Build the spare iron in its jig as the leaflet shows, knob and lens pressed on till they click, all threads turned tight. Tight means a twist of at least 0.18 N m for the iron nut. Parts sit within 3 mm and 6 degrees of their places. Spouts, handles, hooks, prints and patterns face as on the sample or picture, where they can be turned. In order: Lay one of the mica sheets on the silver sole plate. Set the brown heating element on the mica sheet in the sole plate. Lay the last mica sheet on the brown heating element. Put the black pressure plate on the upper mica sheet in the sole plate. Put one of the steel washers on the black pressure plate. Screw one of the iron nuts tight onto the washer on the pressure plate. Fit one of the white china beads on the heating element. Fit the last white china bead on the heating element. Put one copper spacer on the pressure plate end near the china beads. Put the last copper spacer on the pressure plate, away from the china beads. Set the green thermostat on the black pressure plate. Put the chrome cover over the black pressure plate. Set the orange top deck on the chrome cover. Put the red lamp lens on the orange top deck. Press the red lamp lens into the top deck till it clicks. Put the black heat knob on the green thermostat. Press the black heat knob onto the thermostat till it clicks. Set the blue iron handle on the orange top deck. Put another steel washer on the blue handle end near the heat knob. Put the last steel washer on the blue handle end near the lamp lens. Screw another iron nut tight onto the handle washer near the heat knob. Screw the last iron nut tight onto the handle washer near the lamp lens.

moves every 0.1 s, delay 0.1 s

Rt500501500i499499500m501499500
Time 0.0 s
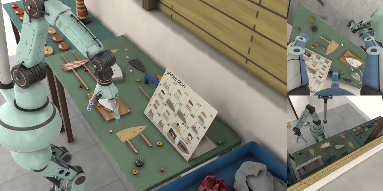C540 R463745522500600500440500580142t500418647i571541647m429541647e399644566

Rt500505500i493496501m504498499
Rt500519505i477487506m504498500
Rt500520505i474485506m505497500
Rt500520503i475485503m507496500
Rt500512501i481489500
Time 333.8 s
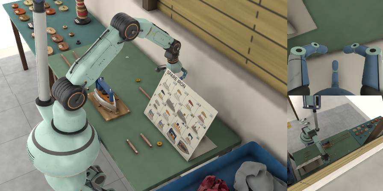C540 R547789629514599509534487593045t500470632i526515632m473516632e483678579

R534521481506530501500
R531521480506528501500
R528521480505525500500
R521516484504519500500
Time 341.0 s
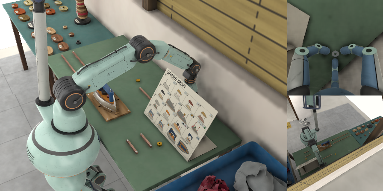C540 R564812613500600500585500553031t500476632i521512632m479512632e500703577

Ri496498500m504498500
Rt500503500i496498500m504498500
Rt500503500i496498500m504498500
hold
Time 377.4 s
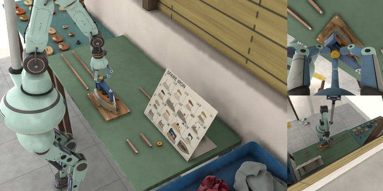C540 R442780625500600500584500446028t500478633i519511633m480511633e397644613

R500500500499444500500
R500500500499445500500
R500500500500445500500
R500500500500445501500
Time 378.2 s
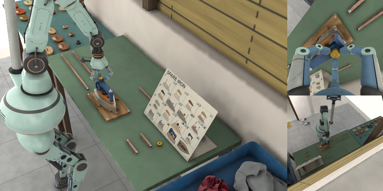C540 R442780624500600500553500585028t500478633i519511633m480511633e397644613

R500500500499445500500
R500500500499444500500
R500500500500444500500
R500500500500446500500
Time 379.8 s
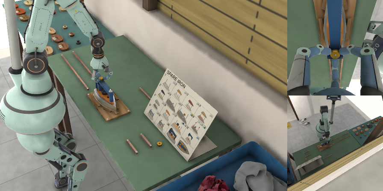C540 R442780624500600500400500501023t500481633i517510633m483510633e398644613

R500500500500549500500t500501498i497498498m504497497
R500500500500552500500t500504497i493497496m507495495
R501500500500552500500t500507496i490496494m510493493
R501500500500552500500i491497494
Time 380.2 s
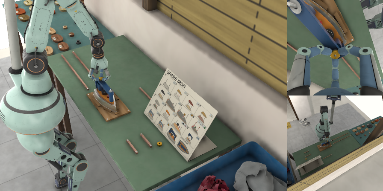C540 R442780624500600500423500564021t500482632i516508633m484510633e398644613

R501500500500551500500t500505497
R500500500500551500500
R501499500500552500500
R501499500500552500500
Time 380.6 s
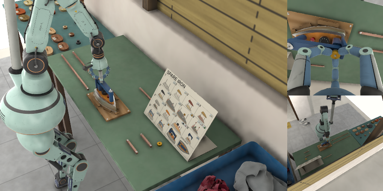C540 R442780624500600500491500600020t500483632i516508632m484510633e398644613

R501499500500552500500
R501499500500551500500
R501499500500551500500
R500499499500551500500
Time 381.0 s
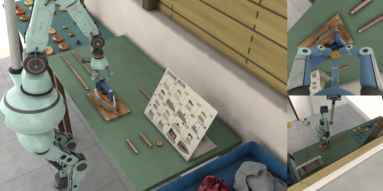C540 R442780624500600500563500577020t500483632i516508632m485510633e398644613

R500499499500552500500
R501499499500552500500i490497494m508493494
R501499500500552500500
R500499500500552499500
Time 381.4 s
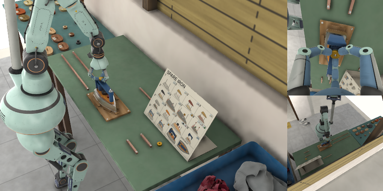C540 R443780624499600499600501501020t500482632i516508632m485509633e398644613

R500499499500552499500
R500499499501552500500
R500499499501551500500
R500499499500551500500
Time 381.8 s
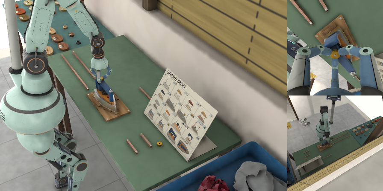C540 R443780624500600500578500437020t500482632i516508632m484508633e398644613

R500499500500552500500
R500499500500551500500
R500499500500551500500
R500499500500552500500
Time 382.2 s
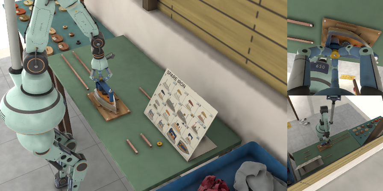C540 R443780624500600500512500401020t500482632i516508632m484508633e398644613

R500499500500552500500
R500499500500552500500
R500499500500552500500
R500499500500548500500
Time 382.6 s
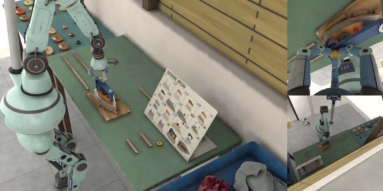C540 R443780624499600500439500421020t500482632i516508632m484508633e398644613

R500499500500529500500
R500499500500510500500
Rt500504498i492498496m507495495
Rt500503498i494499497m506496496
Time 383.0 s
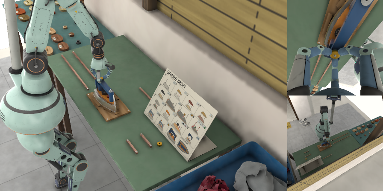C540 R443781624500600501410500456020t500482632i516508632m484508633e398644613

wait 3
R500498501
hold
hold
Rt500503499i495498498m505497497
R499498500500495500500t500501500i498499499m502499499
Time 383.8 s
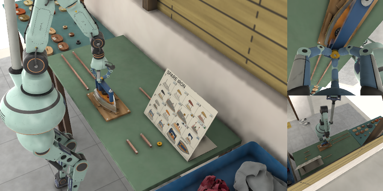C540 R443780624500600500410500456021t500482632i516509632m484509633e398644613

R499498500499475500500t500499500i501500500m499500500
R500499500499456500500t500497500i503502500m497502500
R500500500500447500500t500497499
R500500500500445500500
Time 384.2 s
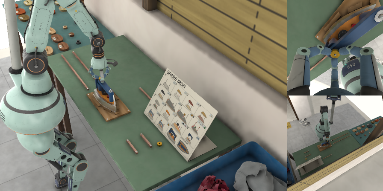C540 R443780624500600500438499421025t500480633i518510633m482509633e398644613

R500500499500444500500
R500500500500445500500t500499500
R500500500500445500500
R500500500500445500500
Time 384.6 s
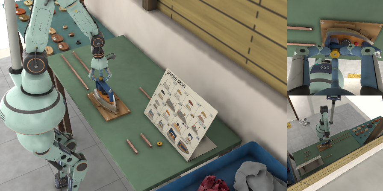C540 R443780624500600500517500402028t500478632i519511633m481510633e398644613

R500500500500445500500
R500500500500445500500
R500500500500444500500
R500500500500445500500
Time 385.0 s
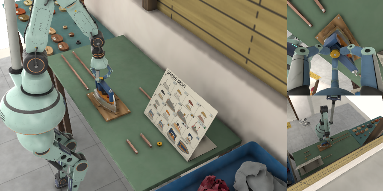C540 R443780624500600500584500446028t500478632i519511633m481510633e397644613

R500500500500444500500
R500500500500444500500
R500500500499445500500
R500500500499445500500
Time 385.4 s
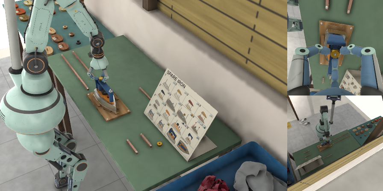C540 R443780624500600500596500527028t500478632i519511633m481510633e397644613

R500500500500445500500
R500500500500444500500
R500500500500444500500
R500500500499445500500
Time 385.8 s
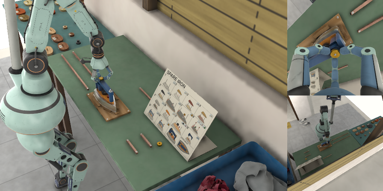C540 R443780624500600500545500590028t500478632i519511633m481510633e397644613

R500500500499445500500
R500500500500445500500
R500500500500445500500
R500500500500445500500
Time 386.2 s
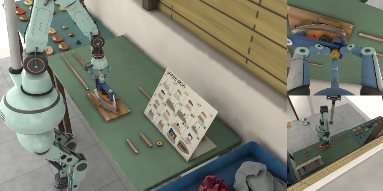C540 R443780624500600500463500593028t500478632i519511633m481510633e397644613

R500500500500445500500
R500500500500445500500
R500500500500445500500
R500500500500448500500
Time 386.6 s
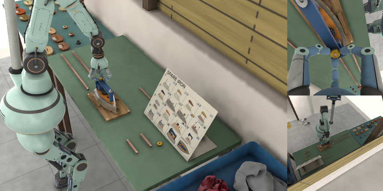C540 R443780624500600500407500536028t500478632i519511633m481510633e398644613

R500500500500468500500
R500500500500489500500
hold
hold
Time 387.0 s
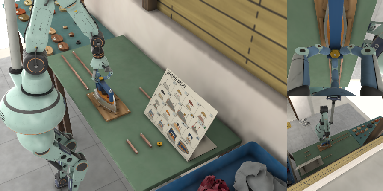C540 R443780624499600500400499498028t500478632i519511633m481510633e398644613

hold
hold
R500501500
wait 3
Rt500505501i495497500m506498500
R500501499500505500500
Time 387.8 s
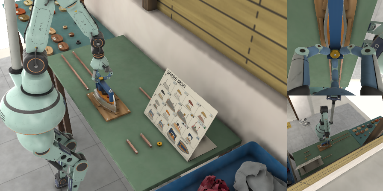C540 R443780624499600500400499498028t500478632i519511633m481510633e398644613

R501501499500523500500m505497499
R501501500500541500500t500499499i499499499m502499498
R500501500500550500500t500502498i495498497m505496496
R500500500500551500500t500504496i492496494m508494494
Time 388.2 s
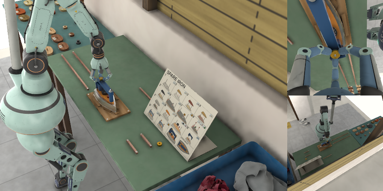C540 R443780624500600500412499548022t500481632i516508633m484510633e398644613

R501500500500551500500t500506496i490496493m510493493
R501500500500551500500i490496494
R501499500500552500500
R501499500500552500500t500505498
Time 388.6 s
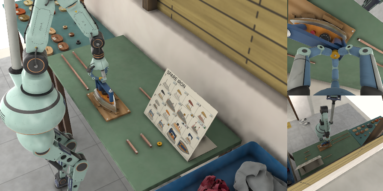C540 R443781624500600500462500593020t500482631i516508632m485509633e398644613

R501499500500551500500
R501499499500551500500i490497495
R501499499500551500500
R500500499500551500500
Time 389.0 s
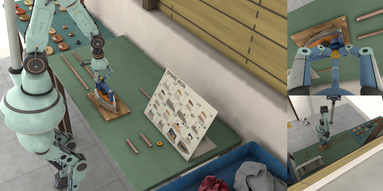C540 R443781624500600500538500593020t500482632i516508632m485509633e398644613

R500500499500552500500
R500499499500552500500
R500499499501552500500
R500499499501551500500
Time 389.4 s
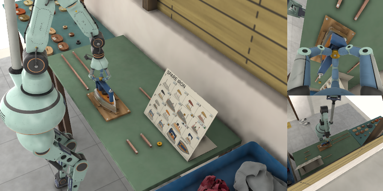C540 R443781624500600500595500530020t500482632i516508632m485509633e398644613

R500499499500551500500
R500500499500552500500
R500500499500552500500
R500499499500552500500
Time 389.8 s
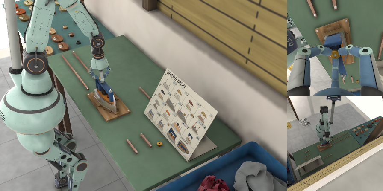C540 R443781624500600500593500463020t500482632i516508633m485509632e398644613

R500499499501551500500
R500499499501551500500i489497494m508493495
R500499499500552500500
R500500500500551500500
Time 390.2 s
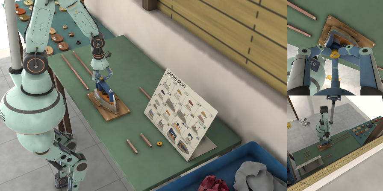C540 R443781624500600500540500408020t500482632i516508632m484508633e398644613

R499500500500551500500
R499499499500552500500
R500499500500551500500
R500499500500552500500
